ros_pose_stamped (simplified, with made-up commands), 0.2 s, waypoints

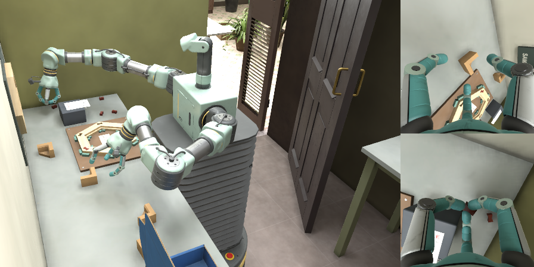R 612 -548 74, 27 15 -95, -19 -96 -21, 9, tips 0 -13 131, 10 5 132, -13 6 131. L 487 96 119, 57 -15 -81, 82 5 57, 83, tips 0 49 146, 43 -25 146, -43 -25 147. Base. Camera 703 1248 1013, -40 -74 -55, -89 45 5
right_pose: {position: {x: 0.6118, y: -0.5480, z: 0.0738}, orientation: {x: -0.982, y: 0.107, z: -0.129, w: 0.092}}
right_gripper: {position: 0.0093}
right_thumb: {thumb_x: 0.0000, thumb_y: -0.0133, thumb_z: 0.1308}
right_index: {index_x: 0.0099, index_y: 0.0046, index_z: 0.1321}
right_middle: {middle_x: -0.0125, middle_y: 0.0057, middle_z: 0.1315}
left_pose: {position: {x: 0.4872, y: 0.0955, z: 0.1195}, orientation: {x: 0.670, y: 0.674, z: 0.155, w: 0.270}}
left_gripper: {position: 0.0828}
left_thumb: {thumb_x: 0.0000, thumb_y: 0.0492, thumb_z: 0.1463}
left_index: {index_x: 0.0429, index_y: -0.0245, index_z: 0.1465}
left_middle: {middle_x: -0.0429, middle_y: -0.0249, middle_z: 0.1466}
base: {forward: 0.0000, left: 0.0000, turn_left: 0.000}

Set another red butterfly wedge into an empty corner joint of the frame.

right_pose: {position: {x: 0.6029, y: -0.5211, z: 0.1138}, orientation: {x: -0.974, y: 0.154, z: -0.148, w: 0.071}}
right_gripper: {position: 0.0000}
right_thumb: {thumb_x: 0.0000, thumb_y: -0.0122, thumb_z: 0.1301}
right_index: {index_x: 0.0038, index_y: 0.0019, index_z: 0.1280}
right_middle: {middle_x: -0.0055, middle_y: 0.0047, middle_z: 0.1275}
left_pose: {position: {x: 0.4865, y: 0.0964, z: 0.1198}, orientation: {x: 0.671, y: 0.674, z: 0.157, w: 0.267}}
left_gripper: {position: 0.0831}
left_thumb: {thumb_x: 0.0000, thumb_y: 0.0496, thumb_z: 0.1460}
left_index: {index_x: 0.0430, index_y: -0.0246, index_z: 0.1465}
left_middle: {middle_x: -0.0437, middle_y: -0.0253, middle_z: 0.1466}
base: {forward: 0.0001, left: 0.0000, turn_left: 0.000}
